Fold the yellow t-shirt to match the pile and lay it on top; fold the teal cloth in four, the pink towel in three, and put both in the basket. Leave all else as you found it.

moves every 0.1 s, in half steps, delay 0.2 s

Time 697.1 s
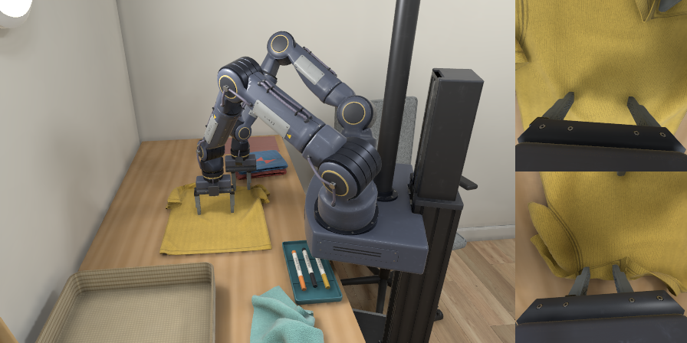C526 R483673565500600500400500492042e523550586 L463674524500600500600500508100e491553484

R510502543
R510502543
R509502539
R509500533
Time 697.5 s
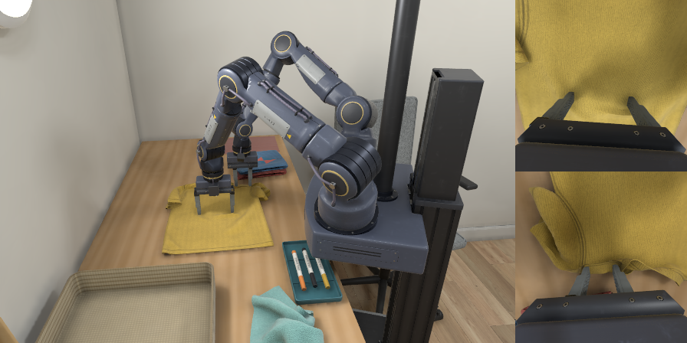C526 R485674574500600500400500492042e527551590 L463674525500600500600500509100e491553484

R508498523
R507494517
R507480510 L501502498
R507464504
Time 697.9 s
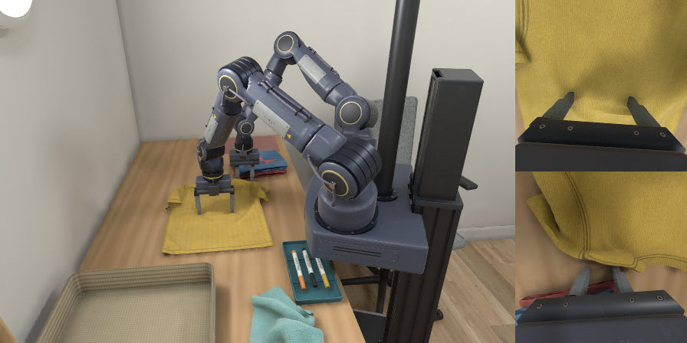C526 R486674579500600500400500492042e529551593 L463674525500600500600500509100e491553484

R509456502
R506458500
R504472499
hold
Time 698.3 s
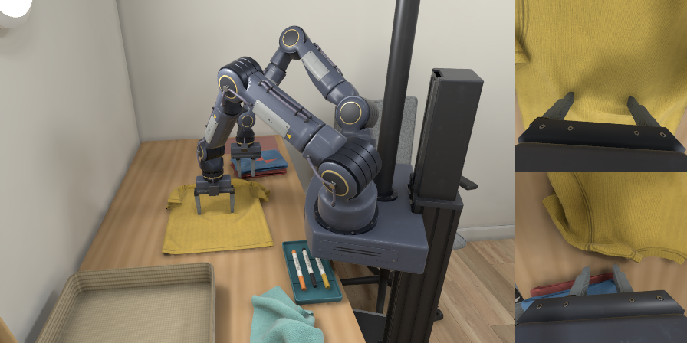C526 R488667580500600500400500492042e534547593 L463674525500600500600500509100e491553485

hold
hold
R510492491
R518484482500500500496
R529478471
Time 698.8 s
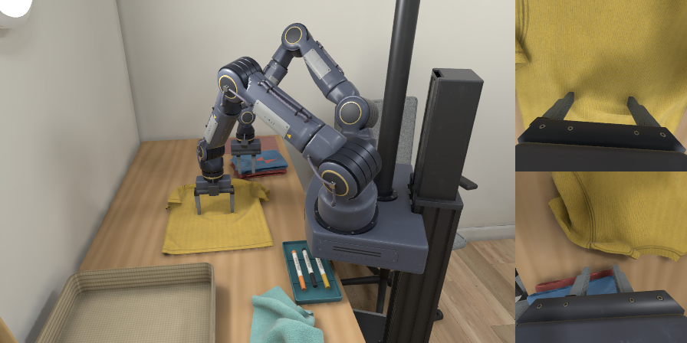C526 R488665580500600500400500492042e536545593 L463674525500600500600500509100e491553485

R537474463500500500494
R539478460
R539484460
R536492459e507486490
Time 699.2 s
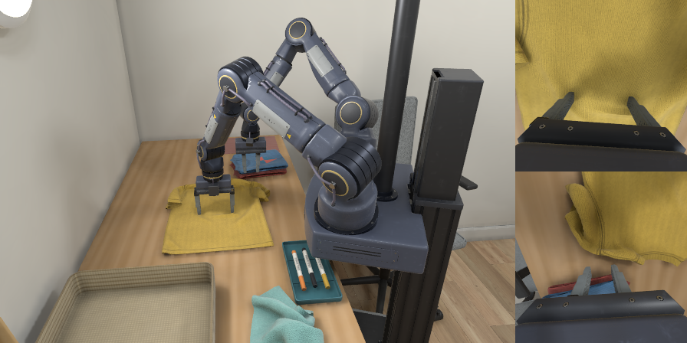C526 R494660574499600500400500492036e540538589 L463674525500600500600500509100e491553485

R531498456
R529506455
R530508452500500500497
R529510455
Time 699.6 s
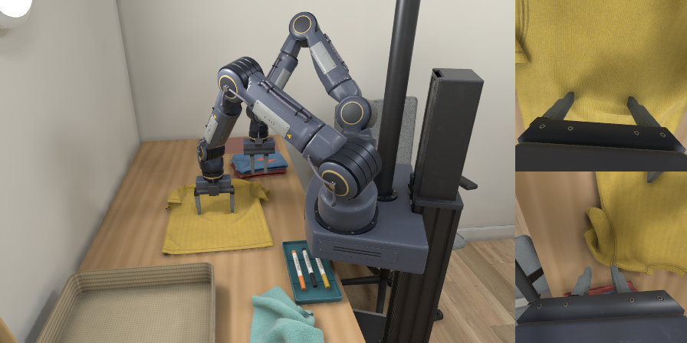C526 R501659565500600500400500492036e540535586 L463674525500600500600500509100e491553485

R524508458
R518508468
R513504480
hold
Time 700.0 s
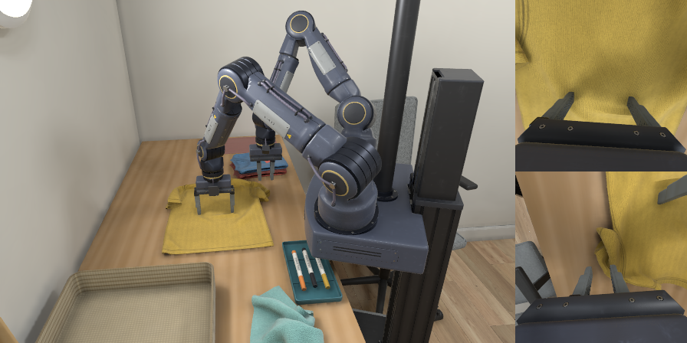C526 R506661557500600500400500492033e537534582 L463674525500600500600500509100e491554485

R503500495
hold
hold
R501506498
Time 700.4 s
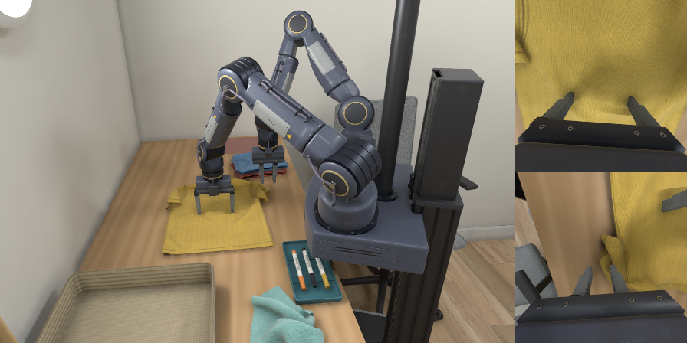C526 R508662554500600500400500492033e536534580 L463674525500600500600500509100e491554485

R501516498
R501526496
R500534494
R500538494
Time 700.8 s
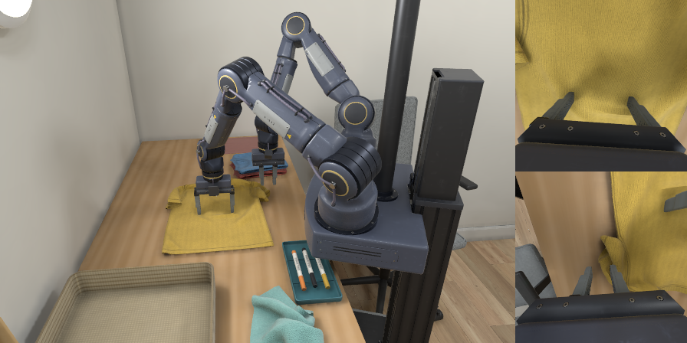C526 R508665554500600500400500492033e532536579 L463674525500600500600500509100e491554485

R500538494
R501530496
R501520496
R501510498
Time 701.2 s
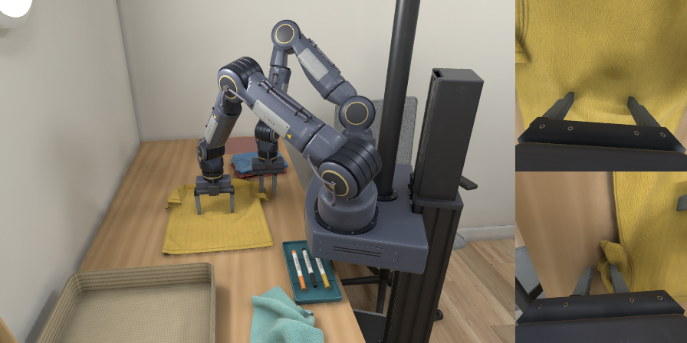C526 R508672553500600500400500492033e526540577 L463674525500600500600500509100e491553485

hold
R501504498499500498494
hold
hold
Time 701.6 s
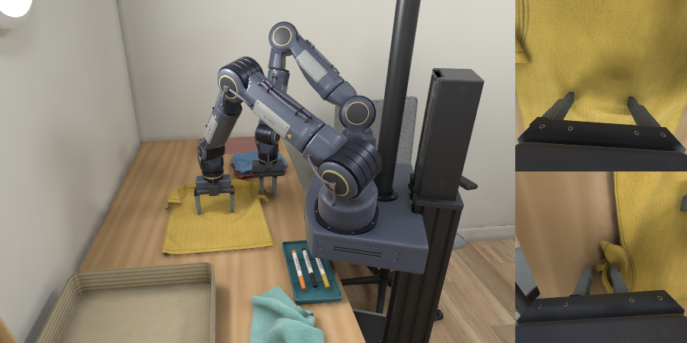C526 R508674553499600500400499492033e524542576 L463674525500600500600500509100e491554485

hold
hold
hold
R504504499502500499495
